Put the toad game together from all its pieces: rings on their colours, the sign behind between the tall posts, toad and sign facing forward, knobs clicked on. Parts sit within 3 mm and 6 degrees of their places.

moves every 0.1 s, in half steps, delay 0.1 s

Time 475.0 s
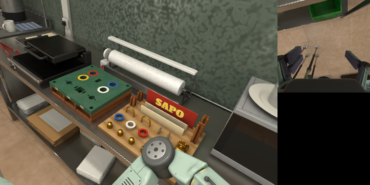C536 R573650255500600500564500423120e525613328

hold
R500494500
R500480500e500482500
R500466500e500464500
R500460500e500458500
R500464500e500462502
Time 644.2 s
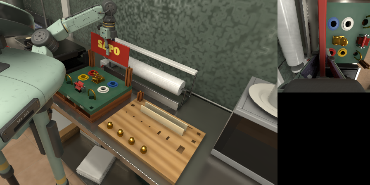C536 R467612500500600500438500422005e393592468

R504508502
R500510500
R498508500
hold
hold
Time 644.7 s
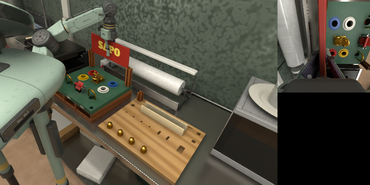C536 R467614500500600500438500422005e392593469

R500512498
R500530498e488510503
R500554500e481520508
R500570502e476530513
R500578502e476536515
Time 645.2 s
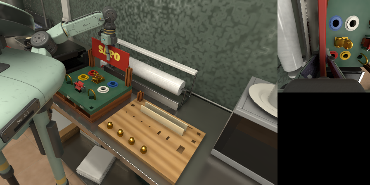C536 R467627500500600500438500422005e388598471

R500578500e478536514
R500568498e483530510
R500556500e487526509
R500536500e491516505
R500522500
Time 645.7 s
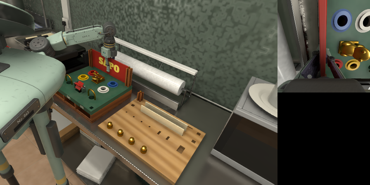C536 R467642500500600500438500422005e384605474

R500508500
hold
hold
R500502500
R500502500500500500510
R500502500500500500505
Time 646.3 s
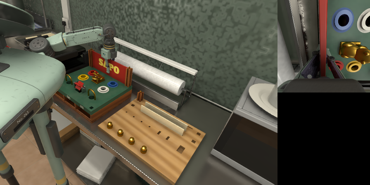C536 R467643500500600501438501422010e384605474

hold
hold
R500496500500500500507
R500486500
R500470500
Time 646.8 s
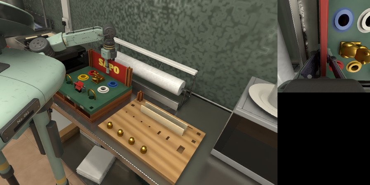C536 R467641500500600500438501422018e384605474

R500446500
R500422498e520462486
R500404496e526452481
R505402491e532454481
R517418470e532458481
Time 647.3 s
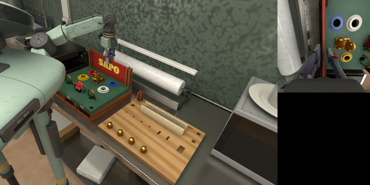C536 R468618499501600500438501421018e390595470

R528438447e530462483
R541466426e528472487
R550488413e529480489
R556508410e531488493
R561518408e542504505
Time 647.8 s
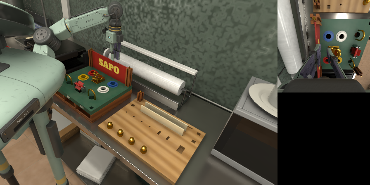C536 R479612479500600501438501422018e398588466

R562526410498500500500e553518514
R564530417e555514508
R567532419
R569530421e572520504
R573530422e580524501
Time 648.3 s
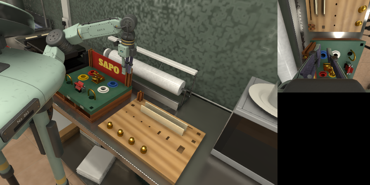C536 R499620454500600500438500422018e414592468

R575532424e578512491
R577530428e575502480
R580530429e579504475
R582534433e582508471
R581534439e578512467
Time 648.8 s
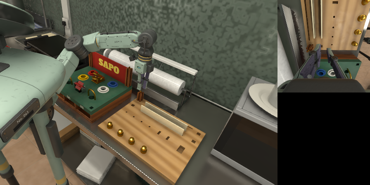C536 R521629435500600500438500422018e437594462

R583538441e581516463
R583544443e579520461
R580552451e572526464
R571558458e564530467
R551562472e545530479
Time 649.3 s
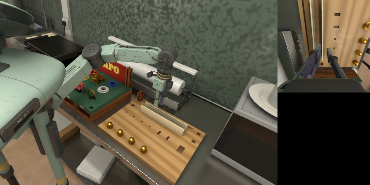C536 R540641422499600500438500422018e458600452

R532556483e525528493
R517542494e512520501
R506526499
R500512502
R500504502
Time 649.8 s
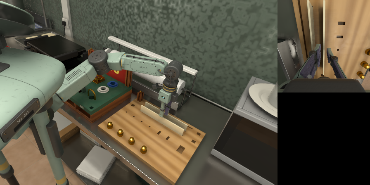C536 R545651420500600500438500422018e461605451

hold
hold
R498514502
R498530502
R500546502
R500554502500500500496e501520510
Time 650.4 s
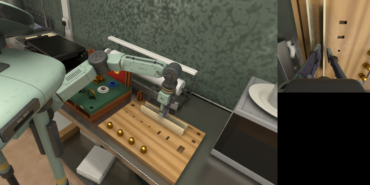C536 R545656420500600500438500422018e461608453

R500546500
R500526500
R500512500
hold
hold
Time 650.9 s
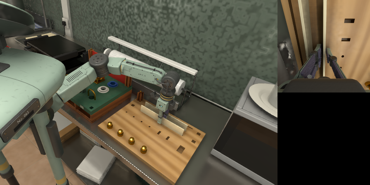C536 R545664420500600500438500422014e461611454

R500498500500500500486
hold
hold
R500500500
hold
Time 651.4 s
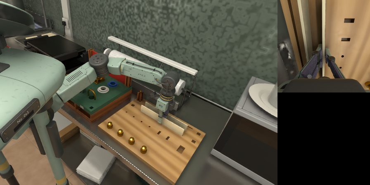C536 R545664420500600500438500422006e461611454

hold
hold
hold
hold
R500490500
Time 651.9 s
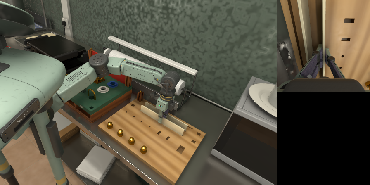C536 R545664420500600500438500422005e461611454

R500478500
R500462500
R500446502e497474490
R496424504e496462483
R491404505e494456481
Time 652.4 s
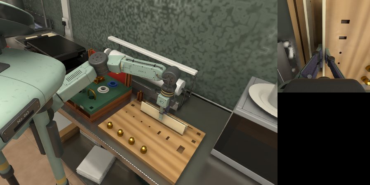C536 R545654420500600500438500422005e461605452

R485396508e490456483
R476400513500498502500e483456486
R466402520500494502500e473456493
R455408527500492500500e464458500
R442420534500486500500e458474515
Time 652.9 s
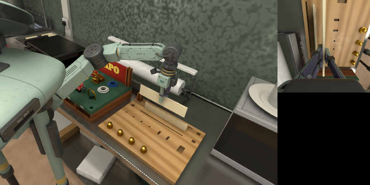C536 R538627424500600500440500420005e454593450

R431432541500480502500e453486527
R424448548500472502500
R418462551500468502500
R412476552500466502500e415482537
R409486554500464502500e405486536
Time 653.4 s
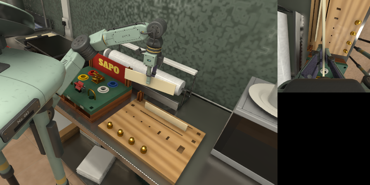C536 R515611437501600500464500407005e435588459

R411492554500464502500e406492530
R409492556500462502500e405494525
R409492556500464502500e405496520
R409494554500464502500e406500514
R409494554498464502500e406502510
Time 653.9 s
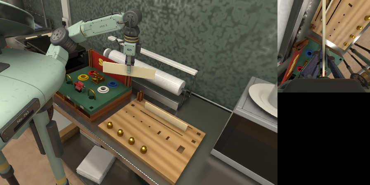C536 R490608452501600500497500400005e409586465

R407494558500464502500e407502504
R407492556500464502500e412504498
R409492554500464500500e416506495
R411494556500464500500e419506489
R409494556500464502500e422502481
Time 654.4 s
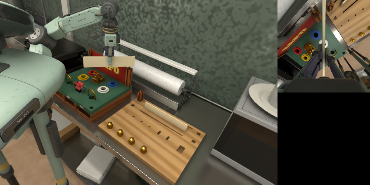C536 R465606467501600500531500405005e385588464

R407492556500464502500e423496473
R409492554500464502500e425492465
R411492554500464500500e434492462
R409494556500464500500e438494461
R409496554500466502500e446494464
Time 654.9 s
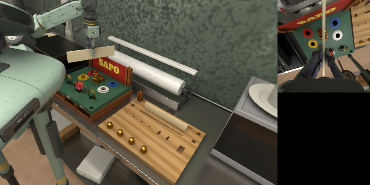C536 R442604481501600500559499419005e365587455

R409500554500466502500e451496466
R411508554502470502500e455504471
R418516551502478500500e460512479
R437524539500488500500e467518488
R455532527e472522495
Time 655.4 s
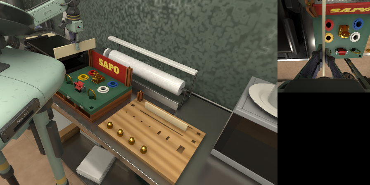C536 R417607496501600500578499438005e353589448

R476530515
R491522505
R498512500
R500504500
hold
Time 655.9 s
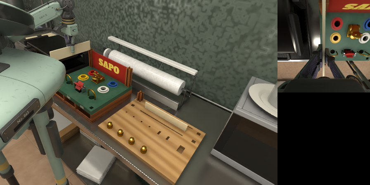C536 R414613498500600500578500438005e350592448

R502500500
hold
hold
R500500500
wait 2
R500502500502500502500
R500504502
R500508502502500500500
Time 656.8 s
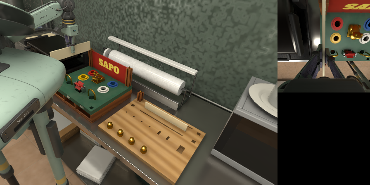C536 R414613498499600501578501438005e350592448

R500510500
R498510500
hold
hold
hold
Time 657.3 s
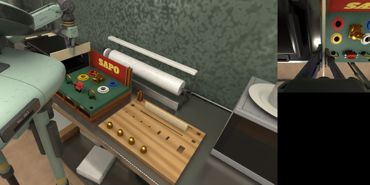C536 R414615498500600501578501438005e349593448

R500514500
R500534500
R500552500e484518500
R500560500e482522500
R500548500e486520500
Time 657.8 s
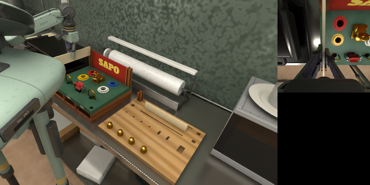C536 R414625498499600501578501438005e346597448

R500534500500500500500
R500536500
R500548500
R500556500
R500556500e488522501
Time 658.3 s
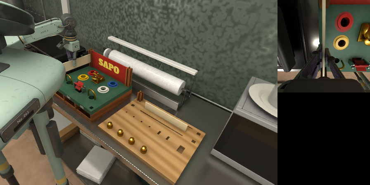C536 R414638498499600501578501438005e342604449

R500542500
R500522500
R500510500
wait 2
R500504500
R500502500500500500510
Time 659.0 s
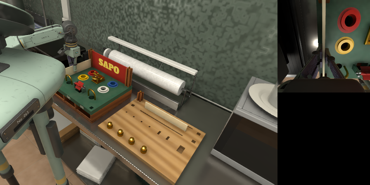C536 R414644498499600501578501438005e341606449

R500502500500500500505
hold
hold
R500496500500500500507
R500486500
